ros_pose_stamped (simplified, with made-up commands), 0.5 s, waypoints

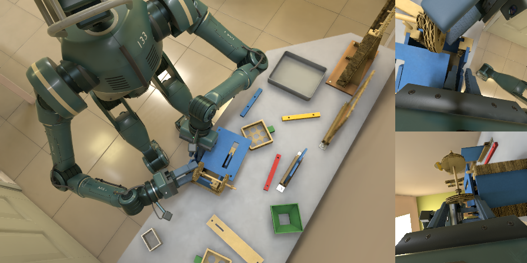R 451 -44 181, 18 98 -10, 9 -12 -99, 61. L 398 -7 123, 17 -39 -91, -91 -41 1, 20. Base. Camera 678 -85 1045, -34 14 -93, 62 78 -11
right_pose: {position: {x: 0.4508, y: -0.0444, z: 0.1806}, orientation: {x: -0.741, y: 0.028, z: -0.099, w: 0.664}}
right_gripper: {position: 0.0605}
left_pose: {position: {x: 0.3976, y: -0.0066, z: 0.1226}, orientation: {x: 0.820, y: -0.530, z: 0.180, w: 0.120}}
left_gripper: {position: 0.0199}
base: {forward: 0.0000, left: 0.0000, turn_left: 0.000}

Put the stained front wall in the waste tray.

right_pose: {position: {x: 0.4510, y: -0.0441, z: 0.1659}, orientation: {x: -0.750, y: 0.032, z: -0.094, w: 0.654}}
right_gripper: {position: 0.0544}
left_pose: {position: {x: 0.3987, y: -0.0068, z: 0.1223}, orientation: {x: 0.819, y: -0.531, z: 0.182, w: 0.119}}
left_gripper: {position: 0.0100}
base: {forward: 0.0001, left: 0.0000, turn_left: 0.000}
